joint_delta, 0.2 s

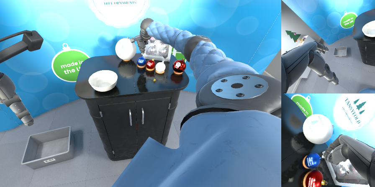R joints 66 66 -58 52 51 -53 21, 550 -733 1060, -4 -22 -97, 84 -54 8, 0, tips 16 41 123, 24 50 124, 6 45 63, -14 43 56. L joints 123 5 -98 104 82 -83 100, 427 -67 1234, 0 0 -100, -100 0 0, 96, tips 17 13 122, 29 -106 124, 6 -107 125, -18 -107 121. Torso joints 465. Head -54 44. Camera 80 -69 1473, 42 -58 -70, -81 -59 0

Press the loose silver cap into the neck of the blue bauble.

R498499485495504511511500t504509497i499492496m500500500r500499500
